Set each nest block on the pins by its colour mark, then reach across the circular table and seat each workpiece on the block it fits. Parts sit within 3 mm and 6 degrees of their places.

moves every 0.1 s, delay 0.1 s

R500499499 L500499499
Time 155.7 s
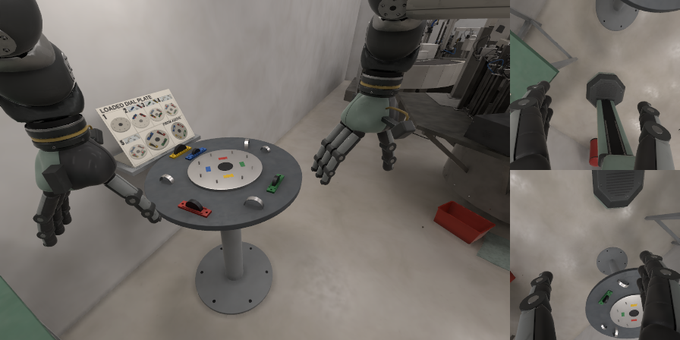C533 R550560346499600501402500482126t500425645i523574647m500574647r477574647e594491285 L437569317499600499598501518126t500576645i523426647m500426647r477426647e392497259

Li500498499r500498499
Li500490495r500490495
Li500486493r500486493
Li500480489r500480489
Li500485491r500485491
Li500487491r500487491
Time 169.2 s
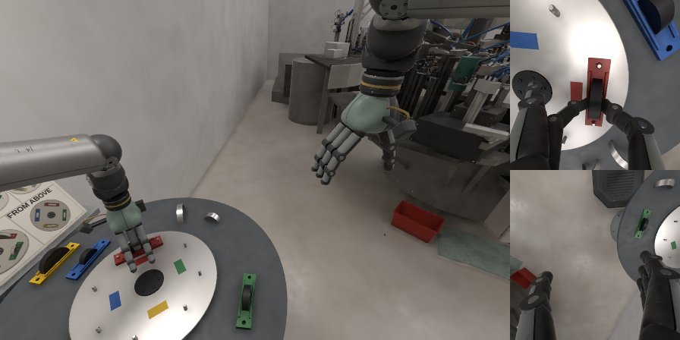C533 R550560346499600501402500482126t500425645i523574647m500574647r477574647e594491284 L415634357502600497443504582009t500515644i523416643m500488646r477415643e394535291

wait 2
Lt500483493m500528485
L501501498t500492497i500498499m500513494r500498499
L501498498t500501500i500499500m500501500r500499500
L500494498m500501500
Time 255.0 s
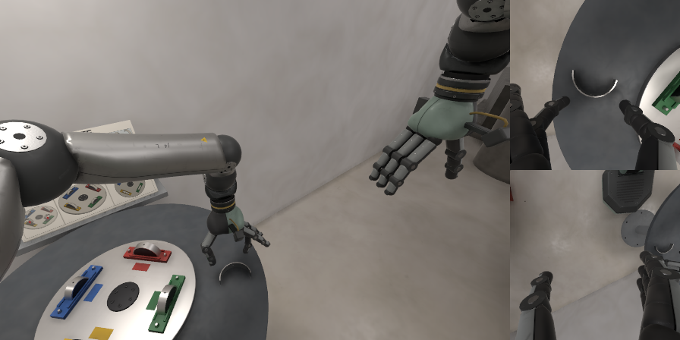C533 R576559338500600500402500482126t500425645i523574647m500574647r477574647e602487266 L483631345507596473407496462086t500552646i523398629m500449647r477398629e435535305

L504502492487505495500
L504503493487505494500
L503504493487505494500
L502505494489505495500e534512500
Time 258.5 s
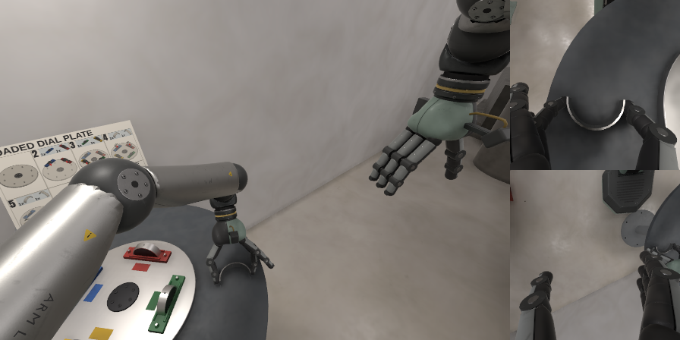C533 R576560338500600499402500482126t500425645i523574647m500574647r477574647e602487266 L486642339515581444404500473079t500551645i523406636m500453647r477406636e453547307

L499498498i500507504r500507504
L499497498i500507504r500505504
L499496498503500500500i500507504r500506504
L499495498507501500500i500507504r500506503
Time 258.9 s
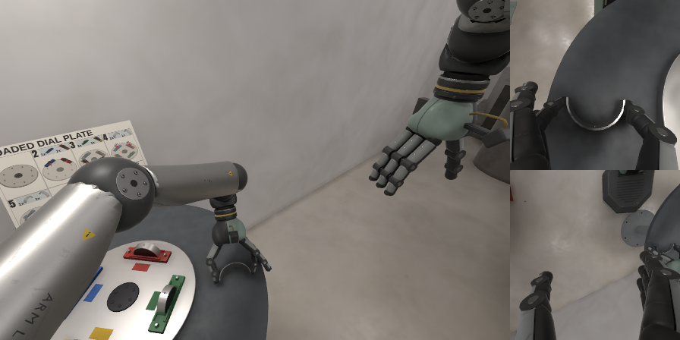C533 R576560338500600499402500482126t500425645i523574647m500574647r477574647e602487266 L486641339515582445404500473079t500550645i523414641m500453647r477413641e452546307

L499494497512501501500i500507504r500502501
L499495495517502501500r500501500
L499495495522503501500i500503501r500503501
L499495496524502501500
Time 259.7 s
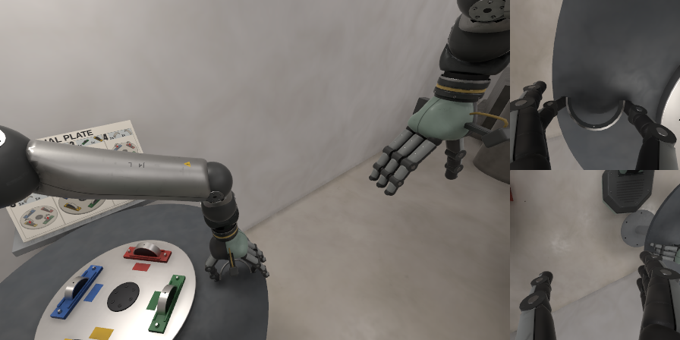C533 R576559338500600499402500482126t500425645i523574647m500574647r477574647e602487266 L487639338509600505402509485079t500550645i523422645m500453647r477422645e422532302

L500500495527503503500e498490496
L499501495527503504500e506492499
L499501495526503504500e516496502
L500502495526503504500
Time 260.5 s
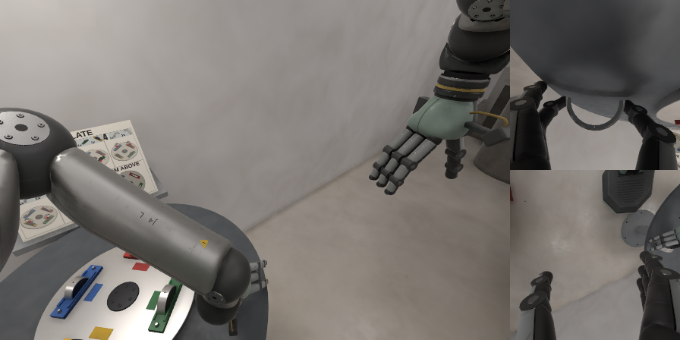C533 R576559338500600499402500482126t500425645i523574647m500574647r477574647e601487267 L486639336502572569400504499079t500550645i523423645m500453647r477422645e439531305

Le526505501
L500500498503500501500
hold
hold
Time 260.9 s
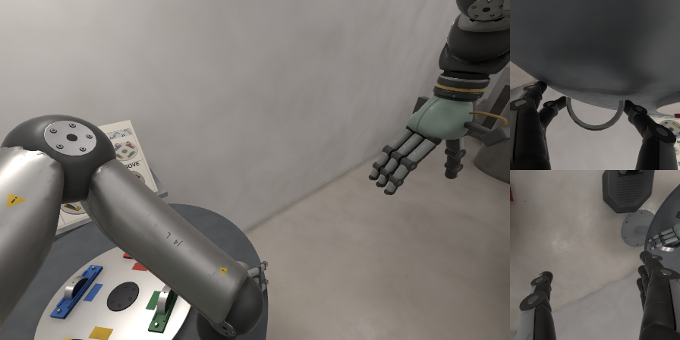C533 R576559338500600499402500482126t500425645i523574647m500574647r477574647e601487267 L487639336501567574400503499079t500550645i523422645m500453647r477422645e446532305

L499500499t500493500m500512500
L499501500t500494500m500510500
L499503500t500495500i500498500m500508500r500498499
L499504499t500496500i500496499m500507500r500496498
L499499499t500497500i500495498m500506500r500494497
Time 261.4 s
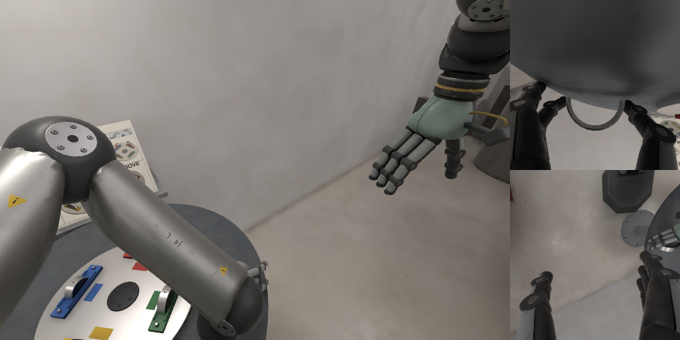C533 R576559338500600500402500482126t500425645i523574647m500574647r477574647e601487267 L486640337502567574400503499080t500550645i523420644m500452647r477421644e445533305

Li500494497r500493497
Li500494496r500494497
Li500495497r500495498
hold
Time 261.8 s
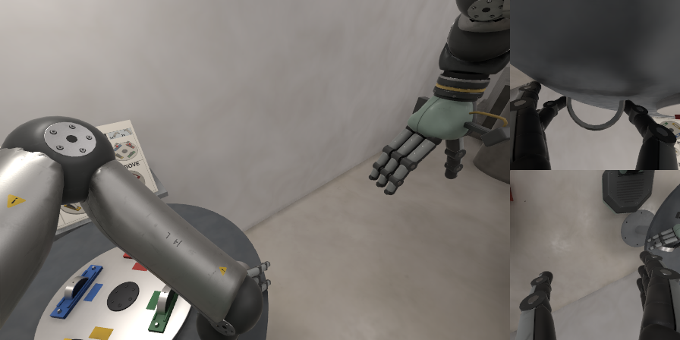C533 R576559338500600499402500482126t500425645i523574647m500574647r477574647e601487266 L486640336501567574400503499081t500551645i523414641m500452647r477414641e445533305

hold
Li500499499m500504500r500500499
Lt500498500i500500499m500502500r500500499
L500500499t500501500i500501500m500499500r500499500
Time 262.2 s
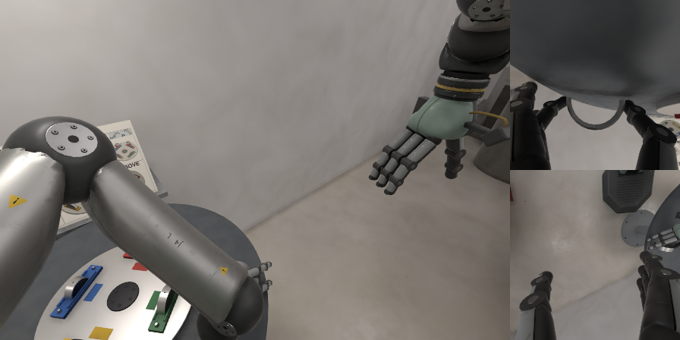C533 R576559338500600499402500482126t500425645i523574647m500574647r477574647e601487267 L486640336501567574400503499081t500551645i523412640m500452647r477412640e445533305

Lr500499500
Lt500502500m500499500
Lt500504500i500498499m500497500r500499499
Lm500497500r500497498
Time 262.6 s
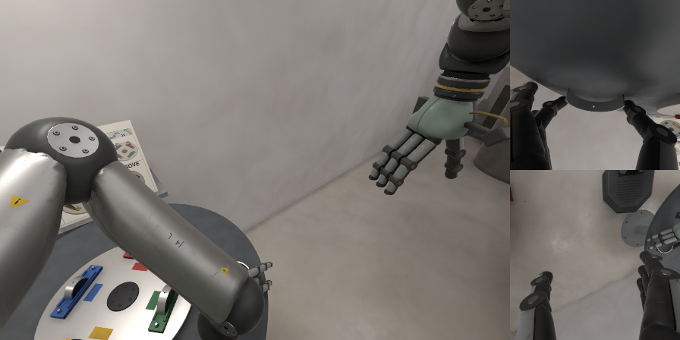C533 R576559338500600499402500482126t500425645i523574647m500574647r477574647e601487267 L487640337501567574400503499083t500552645i523413640m500451647r477413642e446533305

Lt500504500i500496498m500496500r500493495
Lt500504500i500493496m500495500r500490492
Li500492494r500489492
Li500491493r500492494
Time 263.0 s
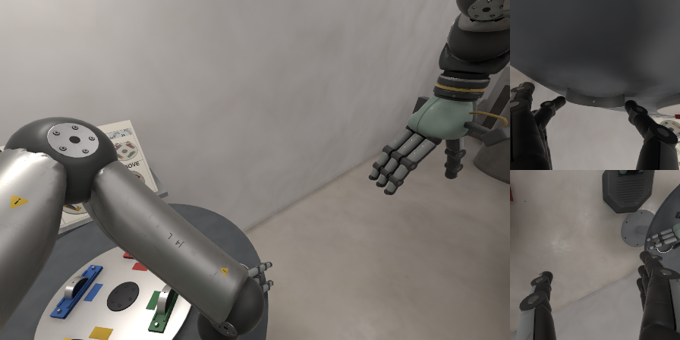C533 R576559338500600499402500482126t500425645i523574647m500574647r477574647e601487267 L487640337501567574400503499092t500556646i523407636m500446647r477409639e446533305

Li500493494
Lr500496497
Li500497498r500496497
L499498499i500498499r500496497
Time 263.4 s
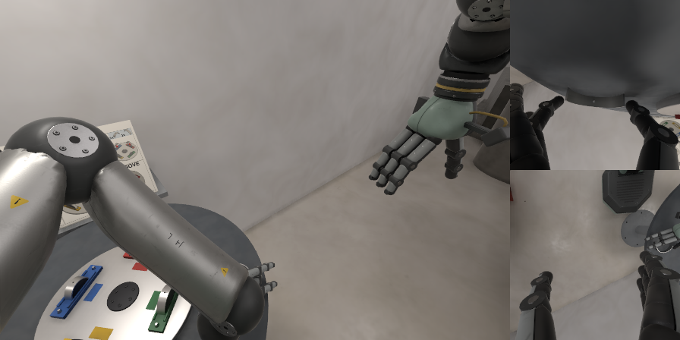C533 R576559338500600499402500482126t500425645i523574647m500574647r477574647e601487267 L487640337501567574400503499095t500557646i523398630m500445647r477402634e446533305

L499497499r500496496
L499495498r500496496
L499489496
L500481495
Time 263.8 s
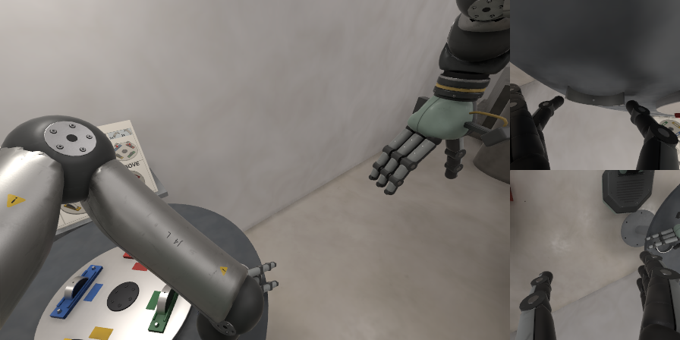C533 R576559338500600499402500482126t500425645i523574647m500574647r477574647e601487266 L486638336501567574400503499095t500558646i523397629m500445647r477399630e445531304

L500474494497500500500
L499472494493500501500
L498478499483500501500
L499489505471500501500t500499500e450488490
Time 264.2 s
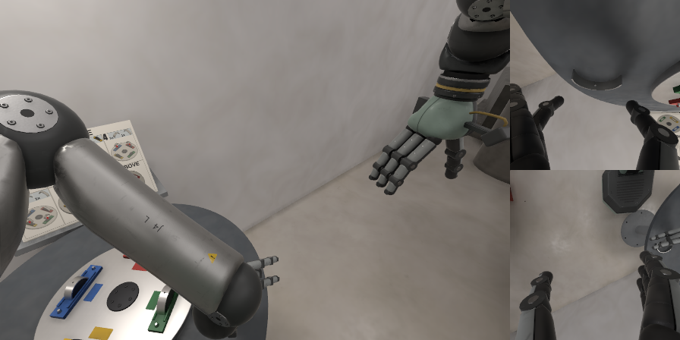C533 R576559338500600499402500482126t500425645i523574647m500574647r477574647e601487267 L486628334500573568400501499095t500558646i523397629m500445647r477398629e434522301

L499494509466500500500m500501500e462497493
L500496509466501500500t500497500i500502501m500504500r500503503e480505499
L501497507470501500500t500498500i500500499m500502500r500499500e495508503
L501497505475500499500t500498500i500500499m500503500r500500501e506508505
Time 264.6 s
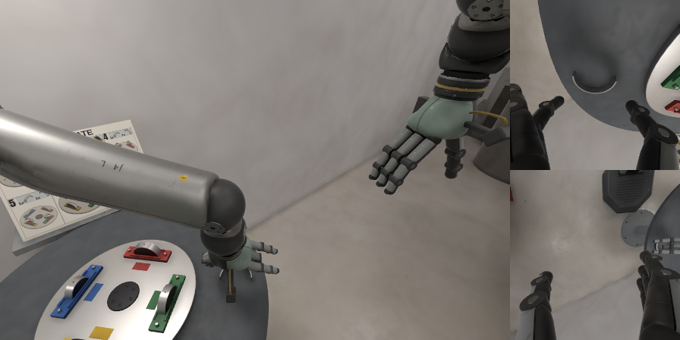C533 R576559338500600499402500482126t500425645i523574647m500574647r477574647e602487266 L487626337499596527400499499092t500556646i523399631m500447647r477398630e425522299

L500496503481500499500t500501500i500498498m500500499r500499499
L499497501487500500500t500500499m500501500
L498499500493500500500t500499499i500500501m500499500
Li500500501
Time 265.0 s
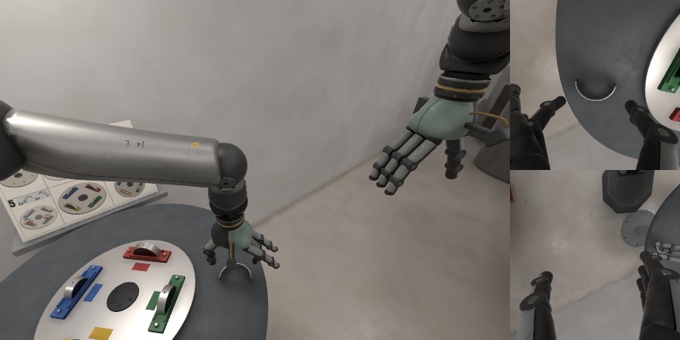C533 R576559338500600499402500482126t500425645i523574647m500574647r477574647e602487266 L487625338500600501400500499090t500556645i523397629m500448646r477397629e428524301

Lt500499500
hold
hold
L498499499 B500500498
L494499498500499500500 B500500495
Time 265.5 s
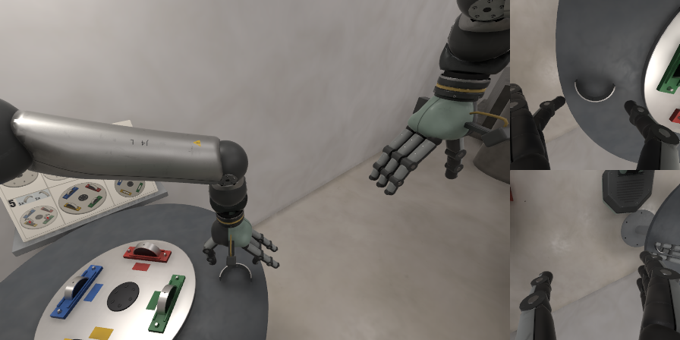C533 R576559338500600499402500482126t500425645i523574647m500574647r477574647e602487266 L486626338500600500400500499090t500555645i523398630m500447647r477397629e428524301

L491499497500498500500 B500500491
L488499497500497500500 B500500488
L486499497500497500500 B500500485
L484499496500496500500 B500500482
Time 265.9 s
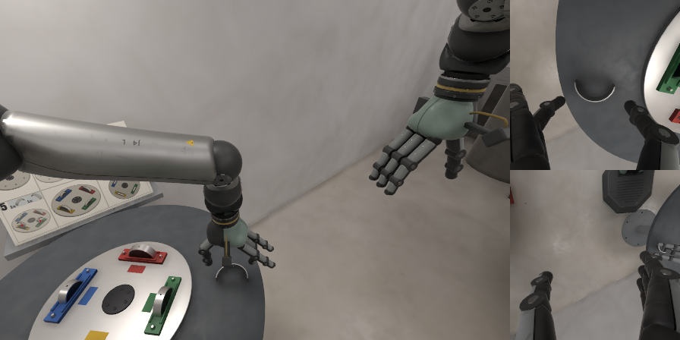C533 R576559338500600499402500482126t500425645i523574647m500574647r477574647e602487266 L482626337500600500400500496090t500555645i523398630m500447647r477397629e424524301

L482499496500496500500 B500500480
L481500495500496500500 B500500479
L482500495500496500500 B500500479
L483499495500496500500 B500500479
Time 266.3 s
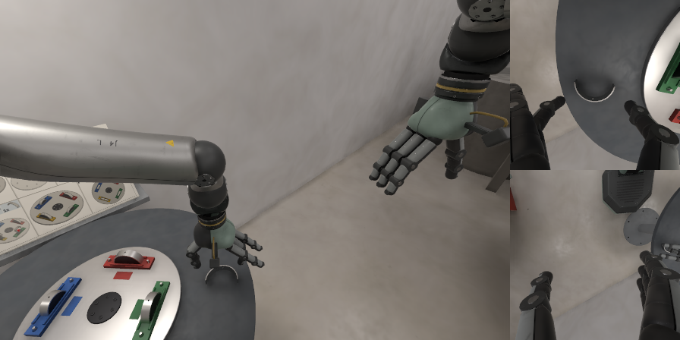C533 R576559338500600499402500482126t500425645i523574647m500574647r477574647e602487266 L475626336500600500400500490090t500555645i523398630m500447647r477397629e417524299

L484499495500496500500 B500500481
L486499495500497500500 B500500484
L489499496500498500500 B500500488
L492500497500498500500e497496497 B500500490
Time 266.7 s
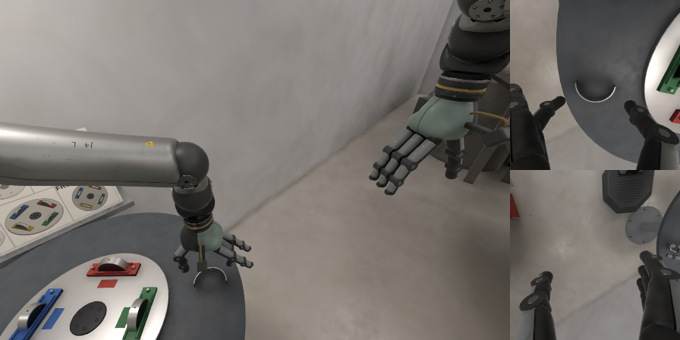C533 R576559338500600500402500482126t500425645i523574647m500574647r477574647e602487266 L469625334500600500401500485090t500555645i523398630m500447647r477397629e411524297

L495500498e500498499 B500500494
hold
hold
hold
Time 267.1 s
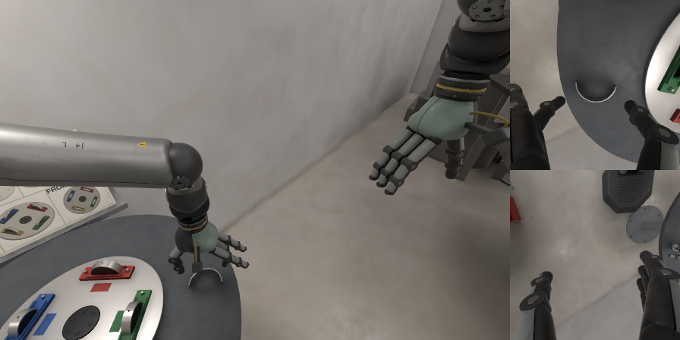C533 R576559338500600500402500482126t500425645i523574647m500574647r477574647e602487266 L467626334500600500401500484090t500555645i523398630m500447647r477397629e410524296

L499501499496500499500t500502500m500498500
L499504500491501499500
L499506501488501499500m500499500
L499507502486501498500
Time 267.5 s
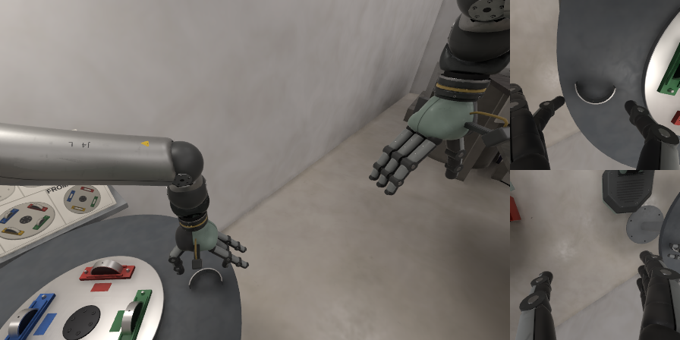C533 R576559338500600500402500482126t500425645i523574647m500574647r477574647e602487267 L467627334501600491401499485092t500556645i523398630m500446647r477397629e414526298

L499508502484501498500
L499507503484501497500
L498507504484501497500
L498508503484501498500
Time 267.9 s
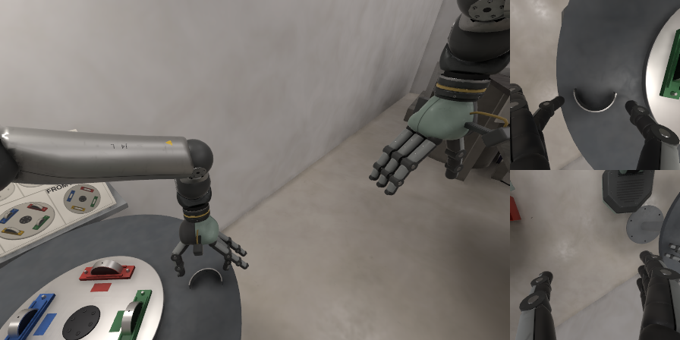C533 R576559338500600499402500482126t500425645i523574647m500574647r477574647e602487266 L467630335504595468401500486093t500556645i523398630m500446647r477397629e424532303

L499508502485501498500e547513510
L499507501486501498500
L498505499489501499500
L500503499493501499500e536519503
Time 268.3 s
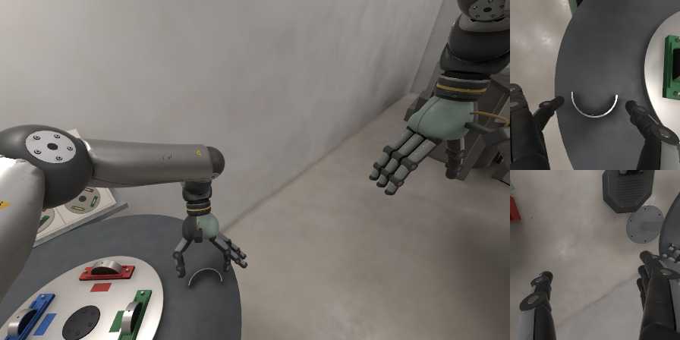C533 R576559338500600500402500482126t500425645i523574647m500574647r477574647e602487266 L467633336506585447401500487093t500556645i523398630m500446647r477397629e443538306

L500501499496500499500
L500500498499500499500
hold
hold
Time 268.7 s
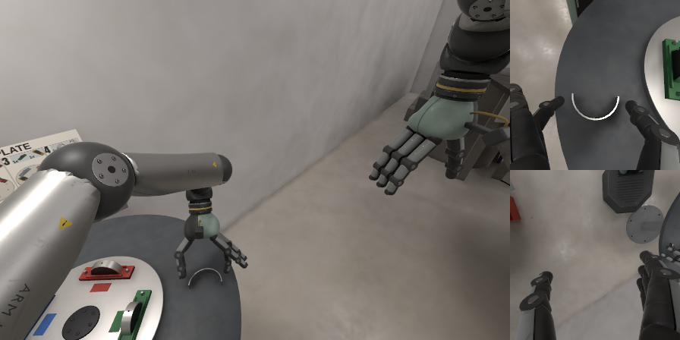C533 R576559338500600499402500482126t500425645i523574647m500574647r477574647e602487266 L467634336507582443401500488093t500556645i523398630m500446647r477397629e447541307

L499508496500498501500
L500516494500497501500e493509502
L500517493
L499513494
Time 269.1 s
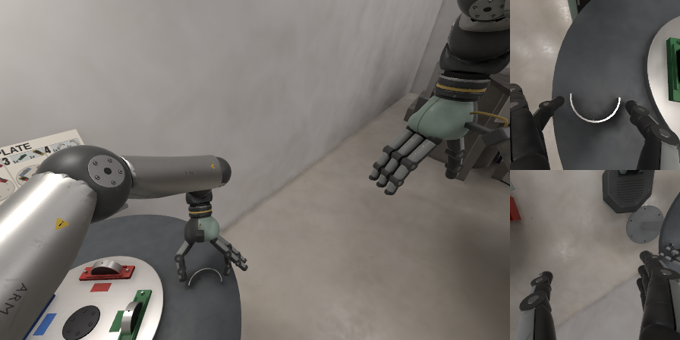C533 R576559338500600499402500482126t500425645i523574647m500574647r477574647e602487266 L467638335508582443401499485093t500556645i523398630m500446647r477397629e444544307

L500507497
hold
L500499498
Lt500497500m500502500
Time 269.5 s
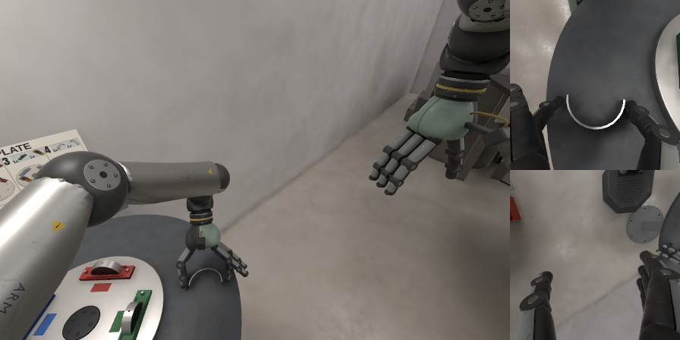C533 R576559338500600499402500482126t500425645i523574647m500574647r477574647e602487266 L468641335508582443401499485093t500556645i523398630m500446647r477397629e444545308

Lt500494500m500505500
hold
Lm500505500
Lm500505500
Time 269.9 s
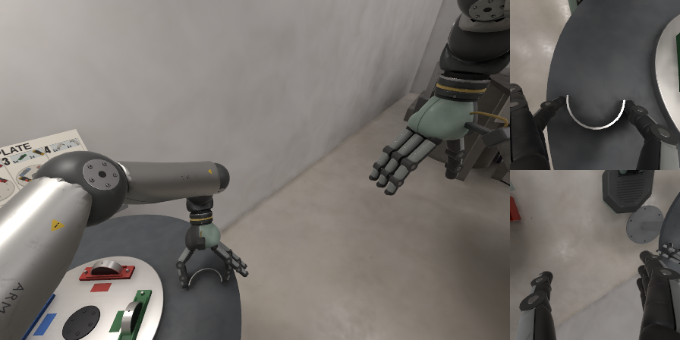C533 R576559338500600499402500482126t500425645i523574647m500574647r477574647e602487266 L467641335508582443401499485084t500552645i523398630m500450647r477397629e444545308

Lm500505500
Lt500502500m500501500
Lt500498500m500505500r500502501
Lt500494500i500503503m500510500r500506505
Lt500491500i500507506m500513499r500506505
Li500508506m500511500r500506505
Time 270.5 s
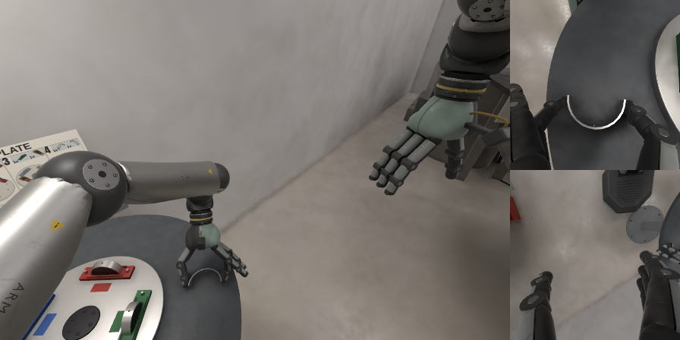C533 R576559338500600499402500482126t500425645i523574647m500574647r477574647e602487266 L467641335508582443401499485080t500551645i523400632m500454647r477402632e444545308

Lt500489500i500507506m500513499r500506505
Li500506505r500507505
L499499498i500507504r500507504
L499498498500500499500i500505503m500514499r500507504
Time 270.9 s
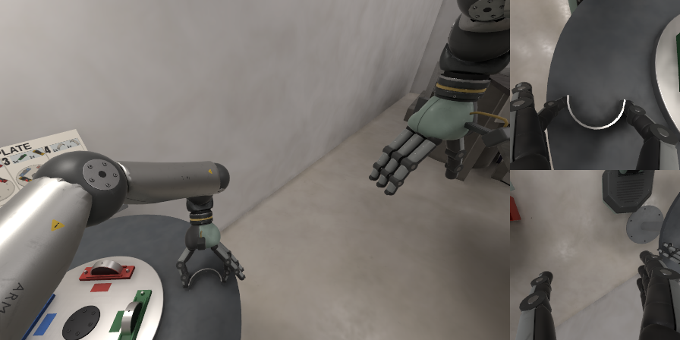C533 R576559338500600499402500482126t500425645i523574647m500574647r477574647e602487266 L467641335508582443401499485079t500551645i523412640m500454647r477411639e443545308

L499496498r500507504
L499496498503499500500t500490500r500507504e490493499
L500496497507499502500r500507504e478488498
L500496496512499503500r500507503e467487496
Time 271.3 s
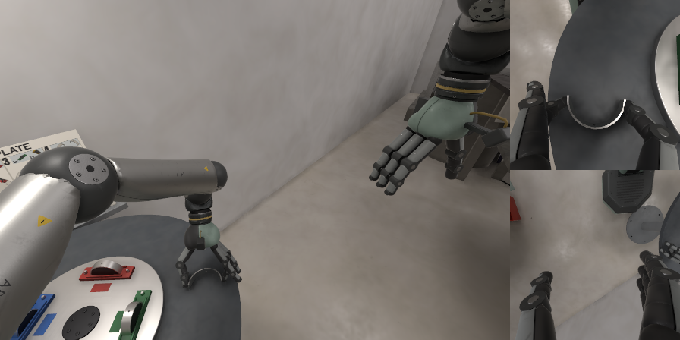C533 R576559338500600499402500482126t500425645i523574647m500574647r477574647e602487266 L467640334508585447401499485079t500551645i523416643m500454647r477417643e438542307

L501495496517499504500e460485493
L502495496521498505500e457486490
L503496496524498505500e461489489
L503497495526498505500
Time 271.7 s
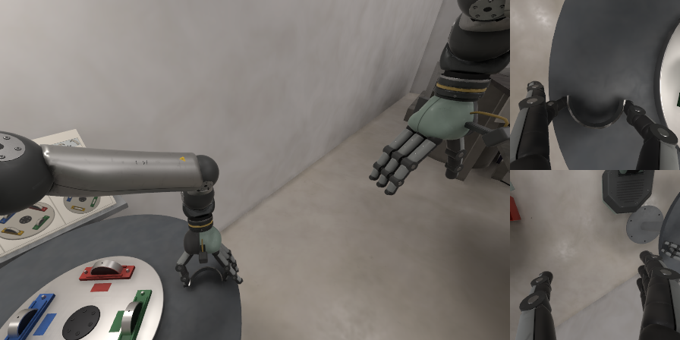C533 R576559338500600499402500482126t500425645i523574647m500574647r477574647e602487266 L469639334501598480402497482079t500550645i523416643m500454646r477422645e420535303

L503497495526498506500
L503498495526498506500
L503499495527498505500
L503500495527499505500
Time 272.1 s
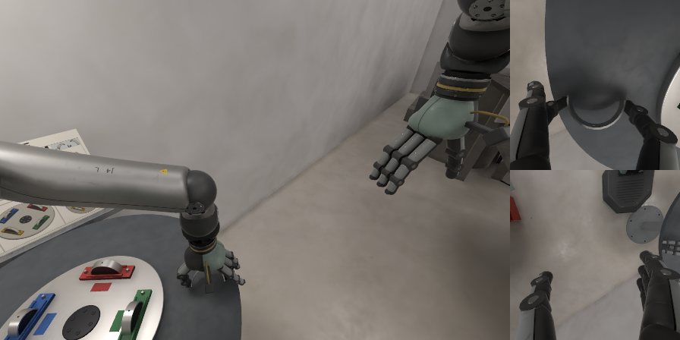C533 R576559338500600499402500482126t500425645i523574647m500574647r477574647e602487266 L470638333493599514403497478079t500551645i523416643m500454646r477422645e414531300

L503501494527499505500e520494504
L503501494526498505500e534493507
L503501495525498504500e545495508
L502502496524499504500e556499507
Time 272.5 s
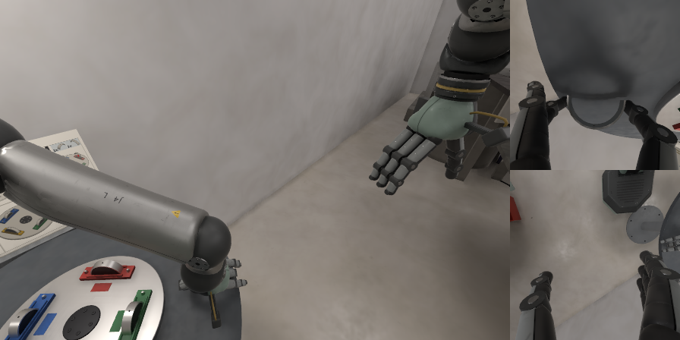C533 R576559338500600499402500482126t500425645i523574647m500574647r477574647e602487267 L471639332486585551403499475079t500551645i523416643m500454646r477422645e428529303

L502503496522499504500e567500504
L501502497519499503500e565505501
L501501497515499502500
L501501498508500501500
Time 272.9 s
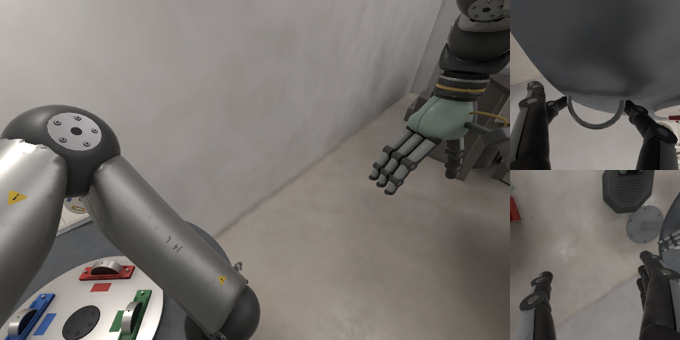C533 R576559338500600499402500482126t500425645i523574647m500574647r477574647e601487267 L472640332482567572403502474079t500551645i523416643m500454646r477422645e453531304

hold
L498499499
hold
Lt500492500m500513499
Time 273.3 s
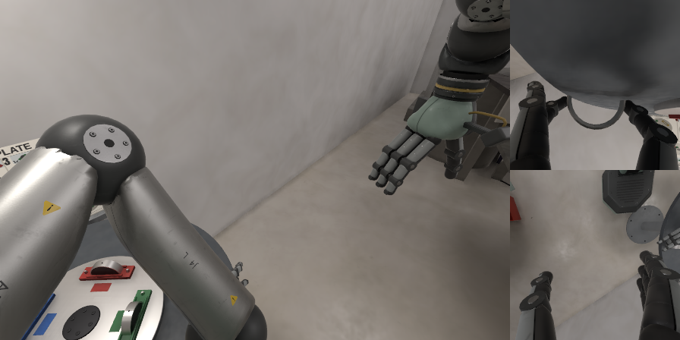C533 R576559338500600499402500482126t500425645i523574647m500574647r477574647e602487267 L472640332482566573403502474079t500551645i523416643m500454646r477422645e455532303

L500501499501499501500t500493500m500511499
L500502499t500494500i500494496m500509500r500498500
L500503498i500493495m500508500r500497499
L499503498t500495500i500492495r500495498
